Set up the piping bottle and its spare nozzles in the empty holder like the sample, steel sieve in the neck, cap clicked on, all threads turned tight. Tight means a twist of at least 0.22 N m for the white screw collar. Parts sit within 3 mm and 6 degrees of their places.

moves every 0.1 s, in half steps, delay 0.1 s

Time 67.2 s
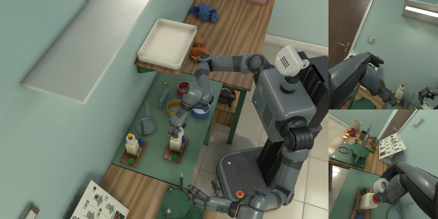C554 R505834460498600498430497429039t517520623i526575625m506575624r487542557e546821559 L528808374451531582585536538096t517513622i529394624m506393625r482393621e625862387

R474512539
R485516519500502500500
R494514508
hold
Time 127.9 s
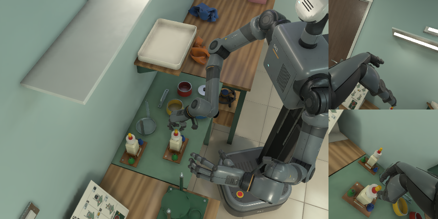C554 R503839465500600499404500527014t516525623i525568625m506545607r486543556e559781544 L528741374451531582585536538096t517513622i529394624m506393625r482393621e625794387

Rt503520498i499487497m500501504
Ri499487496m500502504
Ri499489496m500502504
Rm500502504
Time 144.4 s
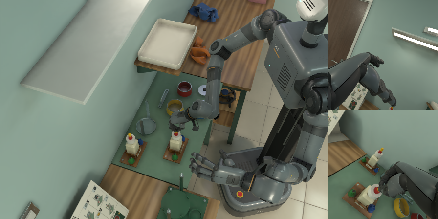C554 R503841464498600499403498526000t518542623i524552621m506549619r486543557e559781543 L528741374451531582585536538096t517513622i529394624m506393625r482393621e626794387

Rt505519491
Rt505521490m500506505
R504532508t505520491
R506540508t502509497i499491496m500507505
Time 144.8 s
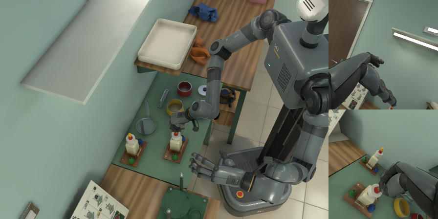C554 R503841464498600499403498526000t519543622i524553622m506549619r486543557e560781542 L528741374451531582585536538096t517513622i529394624m506393625r482393621e626794387

R508550508t501505499m500508505
R508554508
R494504500500500498500t502509497m500507505
R492504500500500498500t503512495m500505505
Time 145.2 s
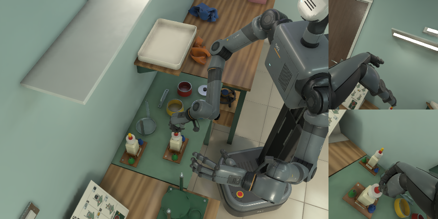C554 R504841464497600499403498526000t519542622i524553622m506551619r486543557e560782542 L529740375451531581585536538096t517513622i529394624m506393625r482393621e626794387

Rt502510496
Rt502506498m500503504
Rt501505499m500503504
Rt501504499
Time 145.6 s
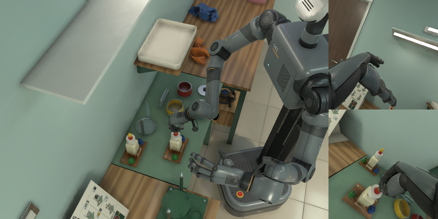C554 R503841463497600499403497526000t518541623i524552622m506549619r486543557e560782542 L528741375451531582585536537096t517513622i529394624m506393625r482393621e626794387

R498506504m500505505
R500498506m500507505
R502492508m500510506
R504488508m500511505
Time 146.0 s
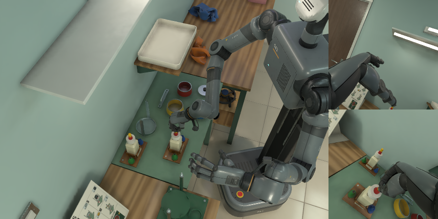C554 R503840464497600499403498526000t518541623i524551621m506552623r486543557e560781543 L528741374451531582585536538096t517513622i529394624m506393625r482393621e626794387

R504490506m500508502
R502492504m500501498
Rm500494496
Rm500493497
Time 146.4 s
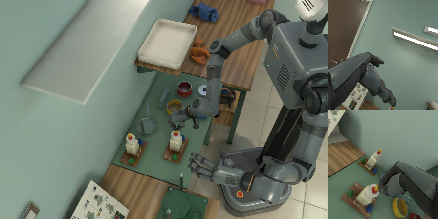C554 R503838465497600499403498526000t518541623i524551621m506557623r486543557e560781544 L528741374451531582585536538096t517513622i529394624m506393625r482393621e626794387

Rm500494498
hold
hold
R500504500500500498500t499495500i500506503m500494493r500497507
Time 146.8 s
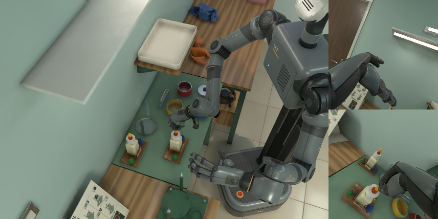C554 R503838465497600499403498526000t518541623i524551621m506551621r486543557e560781544 L528741374451531582585536538096t517513622i529394624m506393625r482393621e626794387

R498508498502500494500t499488501i501513504m500489466r500498507
Ri501512503m500493458r500499507
R500502498r500499505
R502510504r500499503
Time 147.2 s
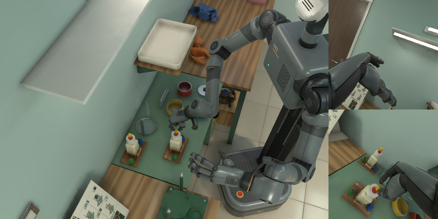C554 R503839465500600500403500526006t517530624i525563625m506542580r487541565e560781543 L528741374451531582585536538096t517513622i529394624m506393625r482393621e626794387

R502518508m500501496
R502520508m500501497
R502516506
R502510504
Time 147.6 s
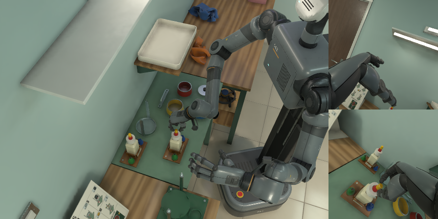C554 R503842466500600500403500526008t517529624i525564625m506543576r487540566e560782544 L528741375451531582585536538096t517513622i529394624m506393625r482393621e626794387

R500506502
hold
hold
hold
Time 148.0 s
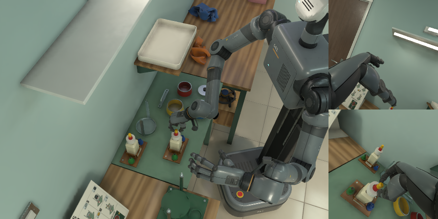C554 R503844466500600500403500526009t517529624i525564625m506544575r487540566e561782544 L528741374451531582585536538096t517513622i529394623m506393625r482393621e626794387

Rt500506500i500495500
hold
Ri500495500
Rt500505499i499496499m500500499
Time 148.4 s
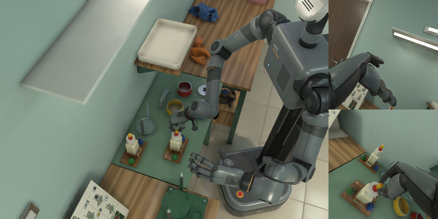C554 R503844466500600500403500526003t517533624i525561625m506544575r487540566e561782544 L528741374451531582585536538096t517513622i529394624m506393625r482393621e626794387

Rt501509497i499491497m500500497r500501498
Rt501512496i499489496r500500497
Rt501510496i499490496m500500497
R500498500t502512496i499487495m500500497r500500497e494494502
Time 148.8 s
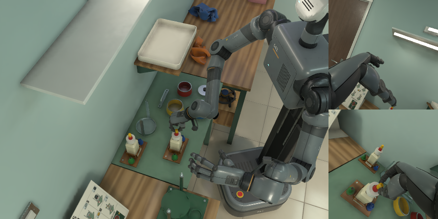C554 R503844466500600500403500526000t515535623i525560625m506544572r487540564e561782544 L528741374451531582585536538096t517513622i529394624m506393625r482393621e626794387

R500494500t504513496i499487495m500500497r500500497
R500492500m500500497
Ri499487495m500500497r500500497
Rm500500497
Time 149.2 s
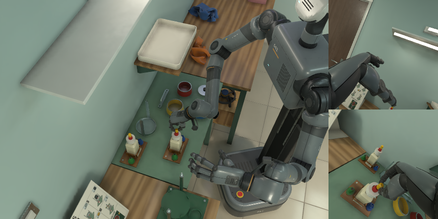C554 R503843466500600500403500526000t516535623i525559625m506544568r487540561e560781544 L528741374451531582585536538096t517513622i529394624m506393625r482393621e626794387

R500498500m500500497r500501497
hold
Rm500500497r500501498
hold
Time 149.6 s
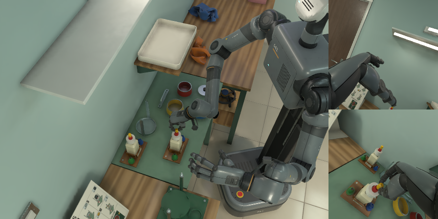C554 R503842466500600500403500526000t516535623i525559625m506544565r487541558e560781544 L528741374451531582585536538096t517513622i529394624m506393625r482393621e626794387

hold
R502490502m500501499r500501499
R502480502
R500480500
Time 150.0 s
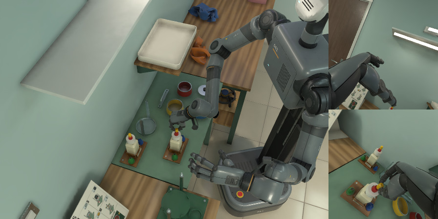C554 R503840466500600500403500526000t516535623i525559625m506545563r486542556e560781545 L528741374451531582585536538096t517513622i529394624m506393625r482393621e626794387

R500484500
R500490500
hold
R500498500
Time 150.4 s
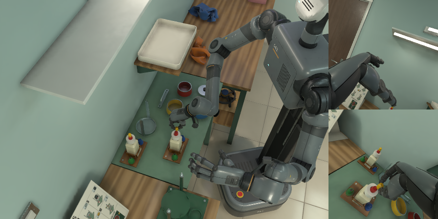C554 R503838466500600500403500526001t516535623i525559625m506545563r486543556e559781545 L528741374451531582585536538096t517513622i529394624m506393625r482393621e626794387

hold
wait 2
R500506500500502506500
R498512500499500510500
R498516502500500508500t505513496i499486495
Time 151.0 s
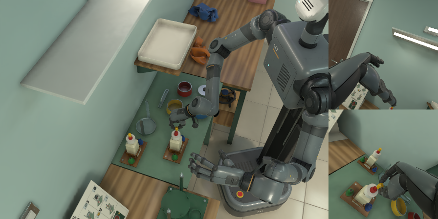C554 R503839466497600500404497526001t516535623i525559625m506545563r486543556e560781545 L528741374451531582585536538096t517513622i529394624m506393625r482393621e626794387

R498514502
R500512500500500502500
R500510500
R502508500
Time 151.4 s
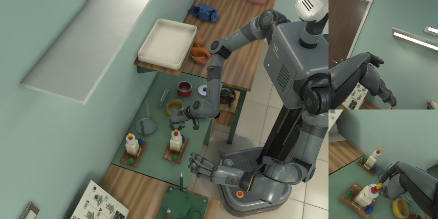C554 R503841466494600500404495526001t517535623i525559625m506545563r486543556e561782545 L528741374451531582585536538096t517513622i529394624m506393625r482393621e626794387

hold
R500500500
hold
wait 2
R500504500
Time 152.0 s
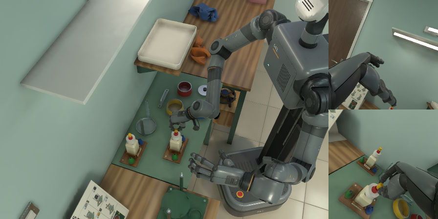C554 R503842466494600500404494526001t517535623i525559625m506545563r486543556e561782545 L528741374451531582585536538096t517513622i529394624m506393625r482393621e626794387

R500510500
R502510500
hold
R500502500
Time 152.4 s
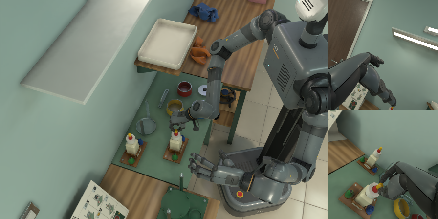C554 R503844466494600500404494526001t517535623i525559625m506545563r486543556e561783544 L528741374451531582585536538096t517513622i529394624m506393625r482393621e626794387

hold
hold
Rt500495500i500503500m500499502
Rm500500503
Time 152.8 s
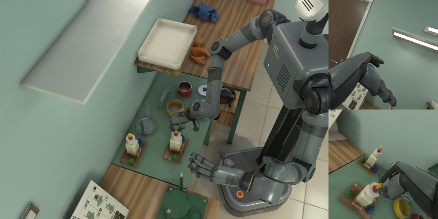C554 R503844466494600500404494526002t517534623i525560625m506544563r486543556e561783544 L528741374451531582585536538096t517513622i529394624m506393625r482393621e626794387

Rt500495500
Rt499494500i500503500m500500503
Rt499495500i500503500m500500503
Rm500500503
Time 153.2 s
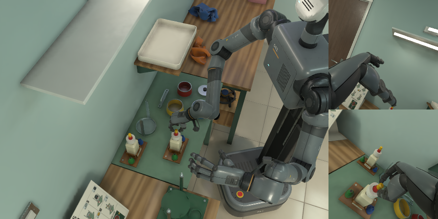C554 R503844466494600500404494526011t516527623i525564625m506544567r486543556e561783544 L528741374451531582585536538096t517513622i529394624m506393625r482393621e626794387

Rt500499500i500503500m500500503
Ri500503500m500500503
Ri500503500m500500503
Rm500500503
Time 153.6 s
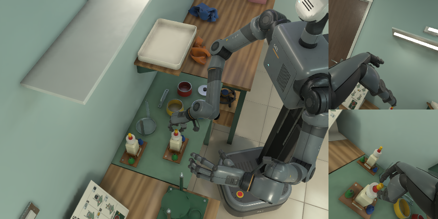C554 R503844466494600500404494526014t516526623i525567625m506544572r486543556e561783544 L528741374451531582585536538096t517513622i529394624m506393625r482393621e626794387

Rm500501503
Rm500501503
R500496500m500502508
R500486500500500496500
R498476498500500494500m500500506
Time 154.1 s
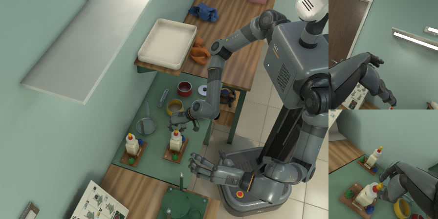C554 R503844466494600500404494526014t516526623i525568625m506545576r486543556e561783544 L528741374451531582585536538096t517513622i529394624m506393625r482393621e626794387

R498476494500500494500m500499505e488488497
R500482492500500494500m500499504
R498488494500500496500m500499504
R498494496500500498500m500499504
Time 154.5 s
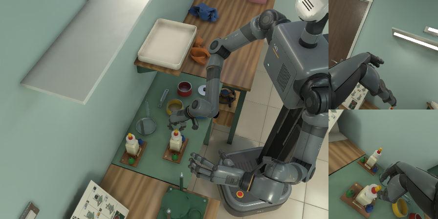C554 R503839465499600500404499526014t516526623i525568625m506545584r486543556e559781544 L528741374451531582585536538096t517513622i529394624m506393625r482393621e626794387

Rm500499504
Rm500499504
Rm500499504
Rm500499504
Rm500500505
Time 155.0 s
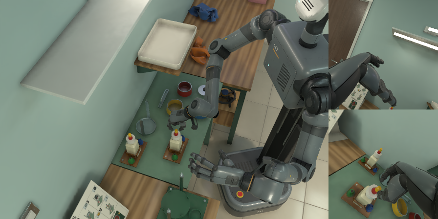C554 R503839465499600500404499526013t516526623i525568625m506543591r486543556e559780543 L528741374451531582585536538096t517513622i529394624m506393625r482393621e626794387

Rm500500505
Rt501506500i499493500m500496502
Rt503519498i499487497m500499504
Rt504519498i499487497m500500504
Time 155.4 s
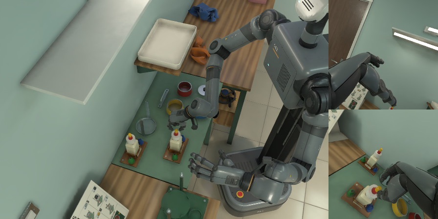C554 R503839465500600500404499526008t516529623i525564625m506541596r486543556e559781543 L528741374451531582585536538096t517513622i529394624m506393625r482393621e626794387

Ri499486495m500502505
Rt501506499i499490496m500501505
Rm500501505
Rm500501505
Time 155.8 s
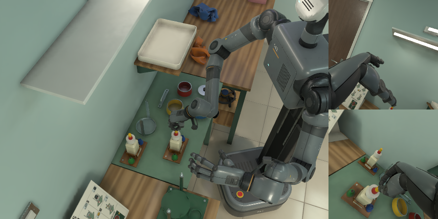C554 R503839465500600500404499526000t519541623i524553622m506542602r486543556e559781543 L528741374451531582585536538096t517513622i529394624m506393625r482393621e626794387

Rm500501504
Rm500501504
Rm500501504
Rm500501504
Rm500502504
Rm500502504
Rm500502504
R502502500m500502504
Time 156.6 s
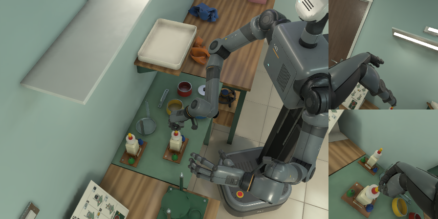C554 R503839465500600500404499526000t519541623i524553622m506546613r486543556e559781543 L528741374451531582585536538096t517513622i529394624m506393625r482393621e626794387

R502504500m500502504
R502506500m500503504
R500508500m500503504
R500512500m500503504
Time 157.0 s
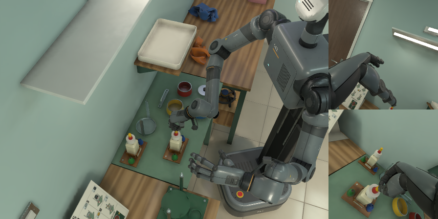C554 R503840465500600500403500526000t519541623i524553622m506548618r486543556e559781543 L528741374451531582585536538096t517513622i529394624m506393625r482393621e626794387

R502518500
R504526502
R506534504t502508497i499489495
R506534506t503512495i499488494m500503502
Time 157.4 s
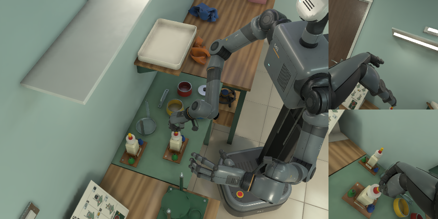C554 R503841464498600499403498526000t518542622i524553622m506549620r486543556e560781542 L528741374451531582585536538096t517513622i529394624m506393625r482393621e626794387

Rt504515494i499487494m500505504
Rt504518492i499490496m500506505
R506532506t505521491
R506534506t505523490m500507505
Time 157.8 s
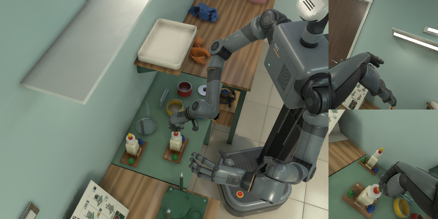C554 R503841464497600499403498526000t518543622i524554622m506550620r486543556e560782542 L528741375451531582585536538096t517513622i529394624m506393625r482393621e626794387

R508544506
R508554506
R508560508
R492504500500500498500
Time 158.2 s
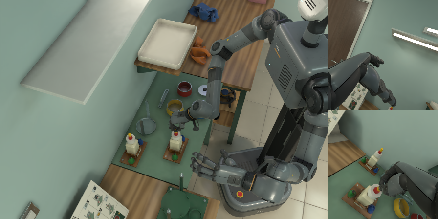C554 R503841464496600499404496526000t518544622i524555622m506551620r486543556e560782542 L529740375451531581585536537096t517513622i529394624m506393625r482393621e626794387

R490506499500500498500t501504498
R488510497t500501499
Rt500500499
hold
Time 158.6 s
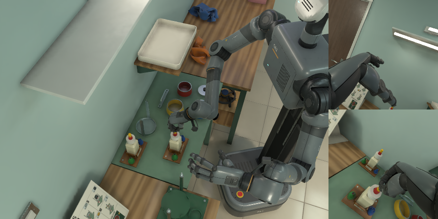C554 R502841463496600499403497526000t518543622i524553622m506550621r486543556e560782542 L527741374451531582586536538096t517513622i529394624m506393625r482393621e626794387

hold
R500502504t501504499m500506504
R502494506
R504490508
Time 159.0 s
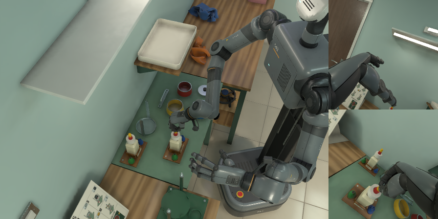C554 R502840464497600499403497526000t518541622i524551622m506553623r486543556e560782543 L528741374451531582585536538096t517513622i529394624m506393625r482393621e626794387

R506488506m500503502
R504490504
Rm500501501
hold
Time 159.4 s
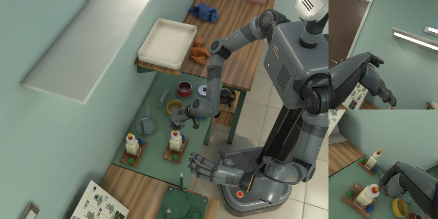C554 R503838465497600499403497526000t517541623i524551621m506556625r486543556e561782544 L528741375451531582585536538096t517513622i529394624m506393625r482393621e626794387

R500500500
hold
hold
hold
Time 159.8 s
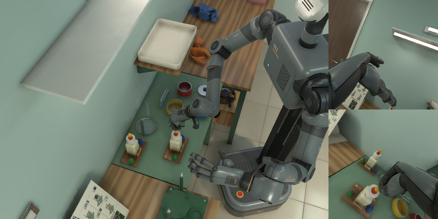C554 R503838465497600499403497526000t517541623i524551621m506556626r486543556e561782544 L527741374451531582585536538096t517513622i529394624m506393625r482393621e626794387

R500504500502500496500t499489501i501512503m500485478r500498507
R498508498502500494500t499488501i501513503m500486452
R496506498500500496500i501512503m500491456
R498504500500502498500r500500505
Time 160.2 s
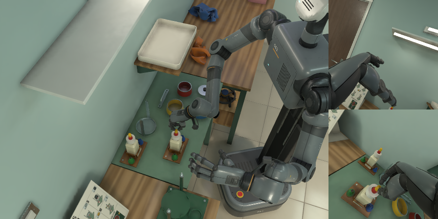C554 R503839465499600500403500526005t517530624i525563624m506541583r487541563e560782543 L528741374451531582585536538096t517513622i529394624m506393625r482393621e626794387

R500510504
R502518506500500500500m500502497r500500503
R504520508
R502516506m500501498
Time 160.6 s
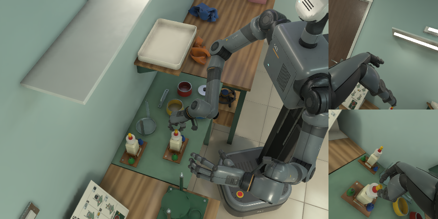C554 R503842466500600500404500527009t516529624i525564625m506544576r487540566e561783543 L528741374451531582585536538096t517513622i529394624m506393625r482393621e626794387

R500510504
R500506502
Re496494502
hold
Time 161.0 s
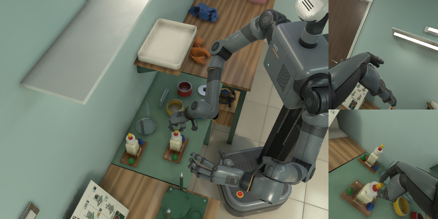C554 R503844466500600500404500526009t516529624i525564625m506544575r487540567e561782544 L528741374451531582585536538096t517513622i529394624m506393625r482393621e626794387

hold
hold
Rt501505500i500496500
hold
Rt500505500i499495500
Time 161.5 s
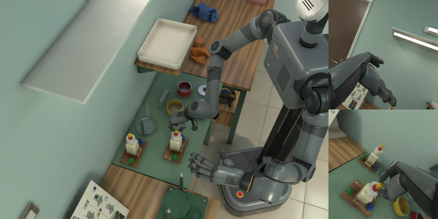C554 R503844467500600500404500526006t517531624i525563625m506544575r487540567e561782544 L528741374451531582585536538096t517513622i529394624m506393625r482393621e626794387

Rt500501500i500499500
Rt500505498i499494498m500500499r500500499
Rt501510497i499490496m500500497r500500497
Rt501512496i499488495
Ri499489496m500500497r500500497
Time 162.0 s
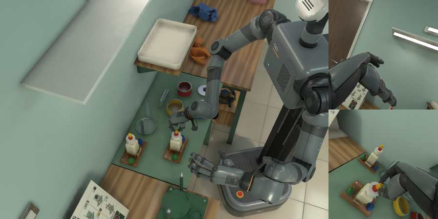C554 R503844466500600500404500526002t516534623i525560625m506544574r487541565e561782544 L528741374451531582585536538096t517513622i529394623m506393625r482393621e626794387

Rt503512496i499489496m500500497r500500497
R500496500m500500497r500500497
R500494500t503511497m500500497r500500497
R500492500
